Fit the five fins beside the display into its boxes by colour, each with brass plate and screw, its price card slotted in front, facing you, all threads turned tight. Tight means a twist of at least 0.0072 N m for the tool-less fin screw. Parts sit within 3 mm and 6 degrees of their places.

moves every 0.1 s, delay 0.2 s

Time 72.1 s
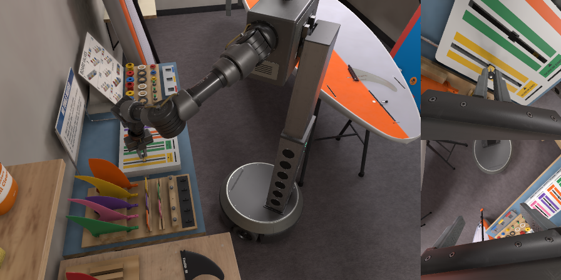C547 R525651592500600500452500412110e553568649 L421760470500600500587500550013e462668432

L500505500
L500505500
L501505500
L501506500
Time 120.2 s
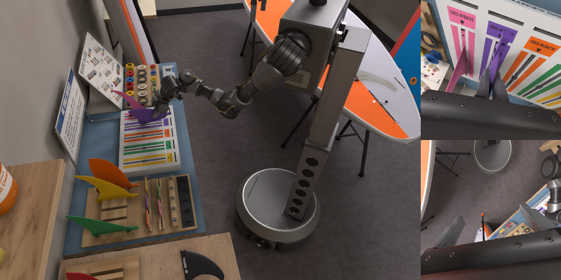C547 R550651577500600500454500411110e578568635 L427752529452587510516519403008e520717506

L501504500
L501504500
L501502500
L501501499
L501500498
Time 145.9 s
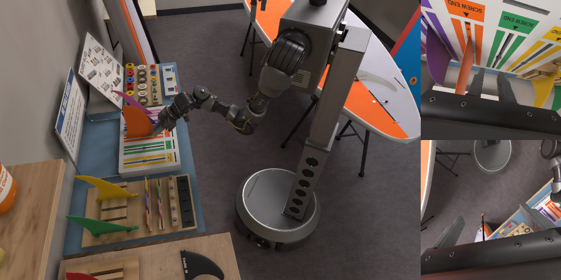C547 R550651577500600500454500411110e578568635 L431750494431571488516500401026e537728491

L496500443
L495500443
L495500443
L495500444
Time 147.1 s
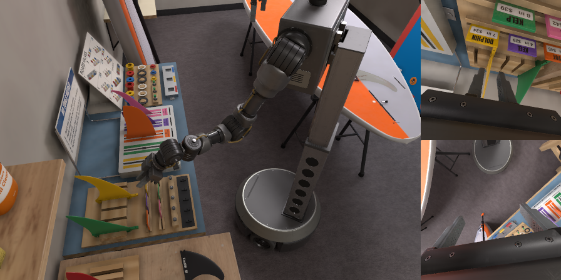C547 R550651577500600500454500411110e578568635 L424750425433573489516500401026e523725478

L495499443
L496499447
L497500454
L497499466
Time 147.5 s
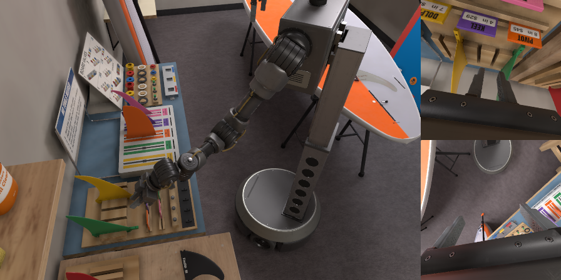C547 R550651577500600500454500411110e578568635 L421751401433573489516500401026e513719464

L498499479
L499499490
hold
hold
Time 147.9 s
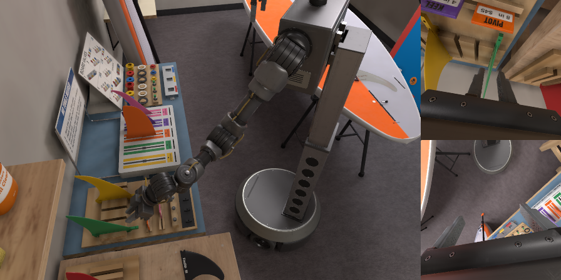C547 R550651577500600500454500411110e578568635 L420751389433573489516500401026e508715452

hold
hold
hold
hold
hold
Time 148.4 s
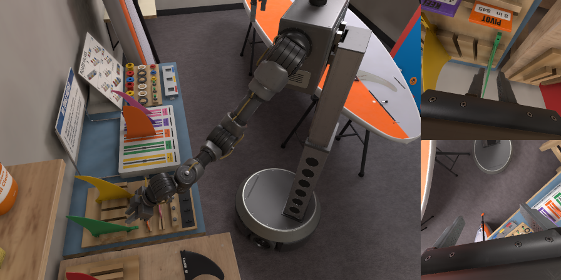C547 R550651577500600500454500411110e578568635 L420750388433573489516500401026e508715451

L501500501
hold
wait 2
L495505499
L489511498
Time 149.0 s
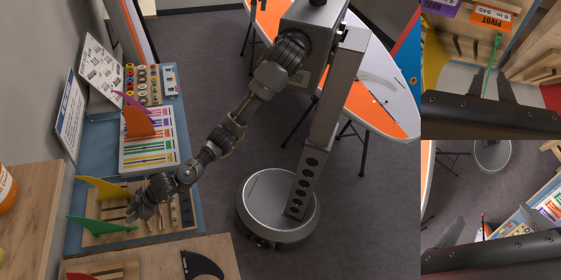C547 R550651577500600500454500411110e578568635 L420751389433573489516500401026e508715452

L482519497
L477523495
L477525495
L478523495
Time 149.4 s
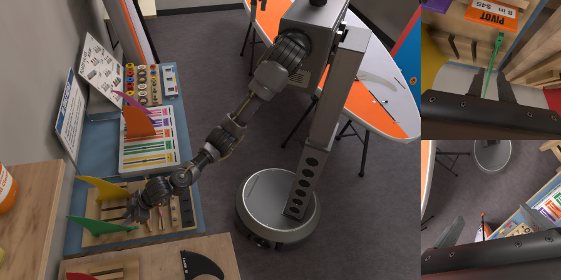C547 R550651577500600500454500411110e578568635 L415756388433573489516500401026e508713448

L485516497
L491509498
L496504500
hold
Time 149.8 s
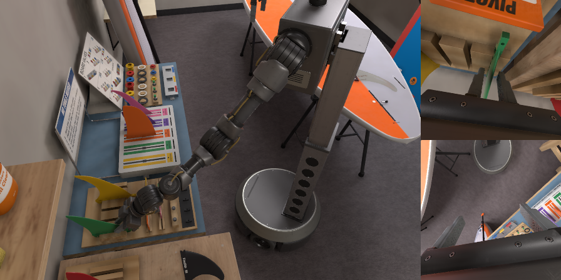C547 R550651577500600500454500411110e578568635 L407764386433573489516500401026e503707440

hold
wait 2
L500500500500500500474
hold
hold
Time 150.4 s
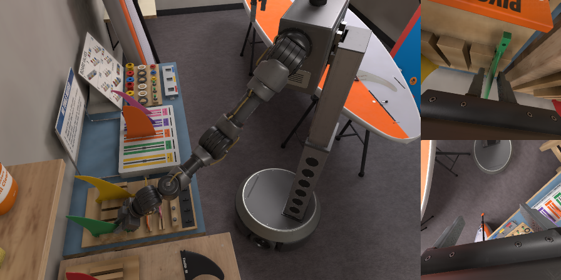C547 R550651577500600500454500411110e578568635 L406765386433573489516500401026e502705439

hold
hold
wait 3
L500488500
L501475500e499504512
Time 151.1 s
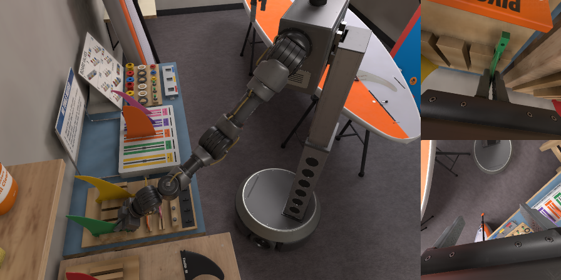C547 R550651577500600500454500411110e578568635 L406765386433573489516500401008e502705439

L505463501
L514461503
L531470506
L547485508
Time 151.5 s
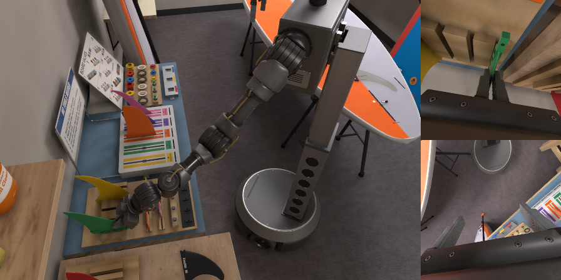C547 R550651577500600500454500411110e578568635 L408755386433574489516500401008e503708445

L557496510
L559498510
L558499515
L552500523
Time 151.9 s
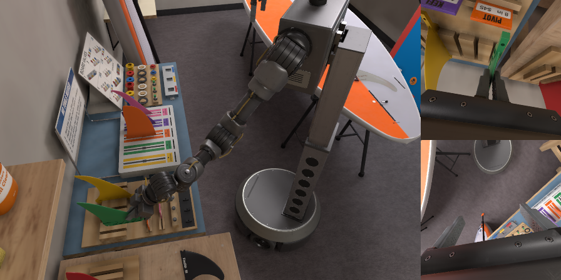C547 R550651577500600500454500411110e578568635 L423749389433573489516500401008e509715454

L536501538500500499500
L518501552
L502500559500500498500
L493500560
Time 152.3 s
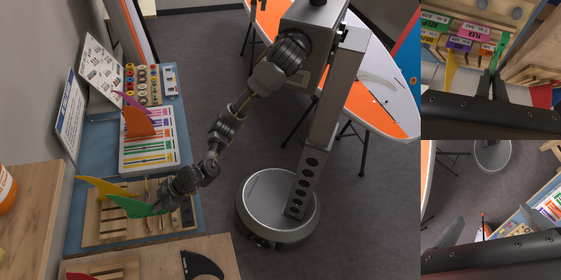C547 R550651577500600500454500411110e578568635 L444749398433573488517500401008e509718472

L490501559501500499500
L489500558
L489500559500501499500
L488499561
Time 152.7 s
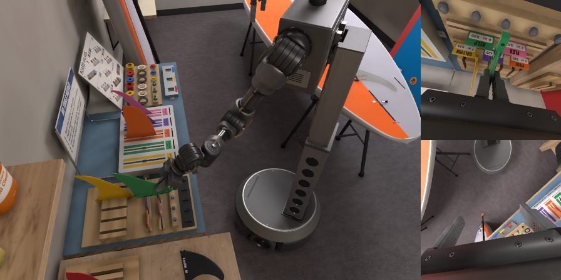C547 R550651577500600500454500411110e578568635 L443749425435575488517500402008e530726487

L489500561500501500500
L489500561501501500500
L489500562502501499500
L489500563503501497500
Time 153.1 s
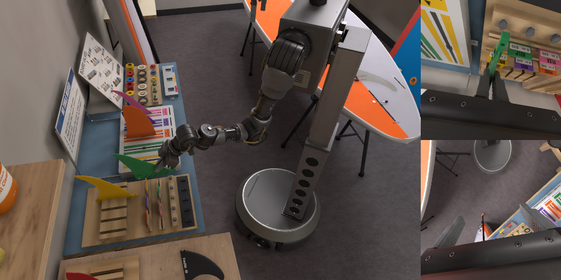C547 R550651577500600500454500411110e578568635 L439749449436576488517499401008e546731471

L491500561507501494500
L493500559511501491500
L495499555514501489500
L496499547514502490500
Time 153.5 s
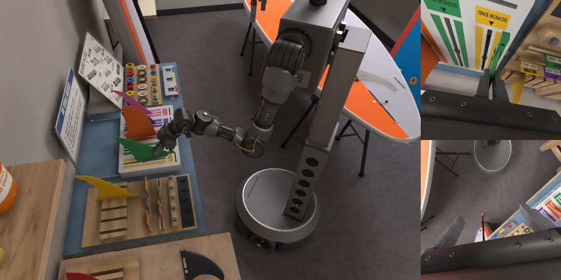C547 R550651577500600500454500411110e578568635 L435750473441581494517505402008e538730465

L498503530510502493500
L499507515505501496500
L500506504502500499500
hold
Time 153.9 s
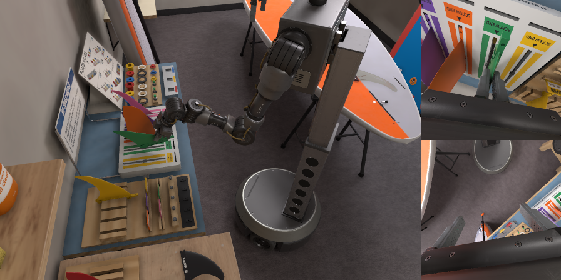C547 R550651578500600500454500411110e578568635 L434750489452587508516518403008e533728479

hold
hold
hold
L501501500
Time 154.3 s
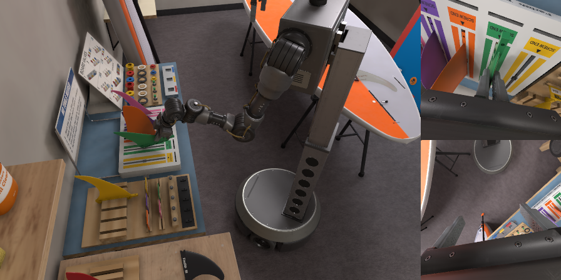C547 R550651577500600500454500411110e578568635 L434752490453588510516520403008e533728481

L501503499500500501500
L501504499
hold
L501501499
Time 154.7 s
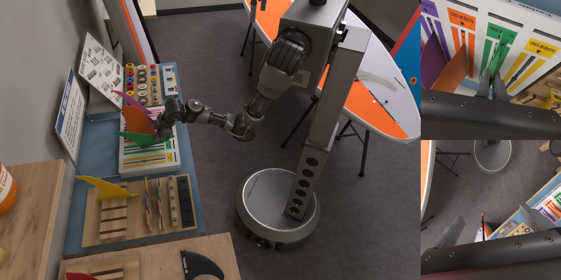C547 R550651577500600500454500411110e578568635 L434753490452587510516520403008e534728482

hold
L501500498
hold
L500500499498500500500
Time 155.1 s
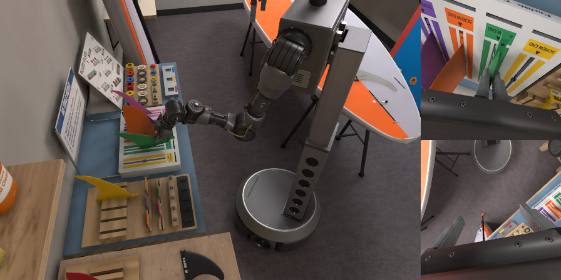C547 R550651577500600500454500411110e578568635 L434754490452587510516520403008e534728483

L499500502495500500500
L499501505492501499500
L498501507490501498500
L498501507489500498500
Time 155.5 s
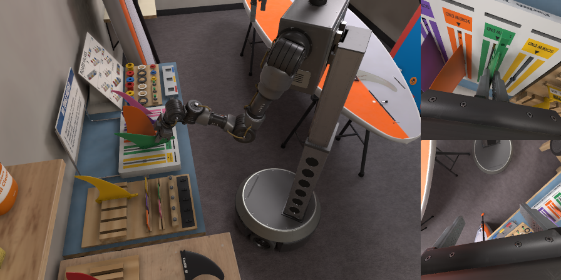C547 R550651577500600500454500411110e578568635 L434754489452588507516517403008e534728479

L499502506490500498500
L500503503494500499500
hold
hold
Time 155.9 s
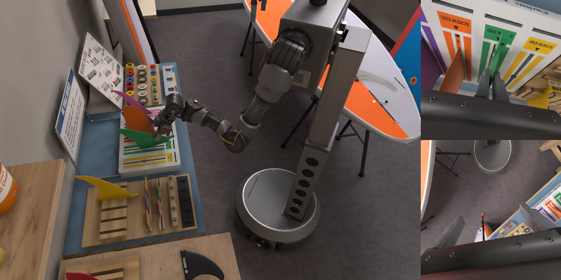C547 R550651577500600500454500411110e578568635 L434754492454589494516502401008e524725463

hold
hold
L500498500
L500494500501500498500
L499492499504500498500
